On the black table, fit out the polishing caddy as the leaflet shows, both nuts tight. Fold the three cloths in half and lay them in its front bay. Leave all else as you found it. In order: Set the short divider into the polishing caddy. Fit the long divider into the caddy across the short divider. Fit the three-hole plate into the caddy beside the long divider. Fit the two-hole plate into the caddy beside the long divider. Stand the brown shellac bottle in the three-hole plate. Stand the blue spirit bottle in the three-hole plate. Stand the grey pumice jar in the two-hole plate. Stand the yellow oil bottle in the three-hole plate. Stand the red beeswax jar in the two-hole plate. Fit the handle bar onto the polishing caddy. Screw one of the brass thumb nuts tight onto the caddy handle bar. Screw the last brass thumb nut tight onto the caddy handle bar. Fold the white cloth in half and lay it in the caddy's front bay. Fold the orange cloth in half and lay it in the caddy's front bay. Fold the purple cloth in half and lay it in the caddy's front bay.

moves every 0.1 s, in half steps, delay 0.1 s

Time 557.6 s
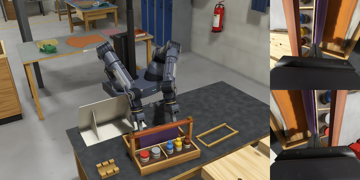C529 R502735544514592462532460414003e455630613 L551735562514591462468540586003e558646654

R496504516501502502500 L497506518501500502500
R494506517 L495508519503500501500
R495508519503500501500 L495508519503500501500
R493510520 L493510520503500501500
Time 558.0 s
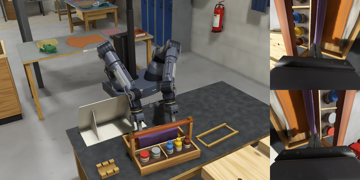C529 R501737548513592463532461414003e456630614 L550737566513592463468539586003e558645655

R493510520503500501500 L493508520503500501500
R493508520504500502500 L494510522503500501500
R493510523504500502500 L493508520504500502500
R493510523504500502500 L493510520504500502500
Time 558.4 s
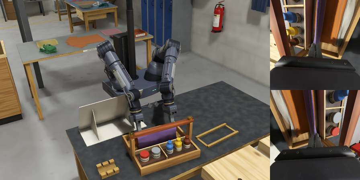C529 R500739552513593466532463413003e455629614 L549740570513593465468537587003e558644656

R493510520 L494510522503500501500
R493512520503500501500 L494512522503500501500
R493516520504500502500 L493516520504500502500
R493518520505500501500 L493520520504500502500
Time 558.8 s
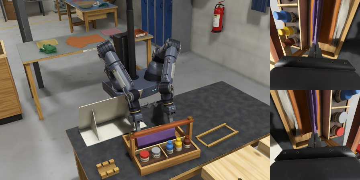C529 R498742556512594468532465412003e456629614 L547742574512594468468534588003e558643656

R495520519 L493520520504500500500
R493520520503500501500 L495518519503500501500
R495518519504500502500 L495520519503500501500
R495518519504500502500 L495520519504500502500
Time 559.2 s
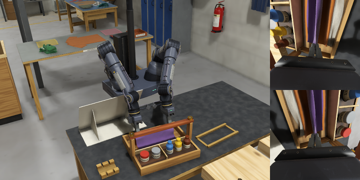C529 R497747559511595471533469411003e457630613 L546747577511595470467532589003e558644655

R495520519 L495518519
R494518517503500501500 L496518516503500501500
R496516516 L496516516
R495514515503500501500 L495516515503500501500
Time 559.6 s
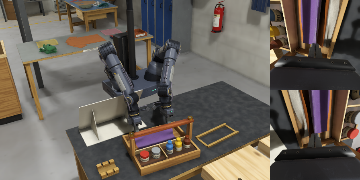C529 R496751563510596473533471410003e458631612 L545751580510596473467529590003e557645655

R497514514 L496514516
R497514514501500502500 L496514516503500501500
R498512515501500502500 L497512514
R497508514503500501500 L497510514503500501500
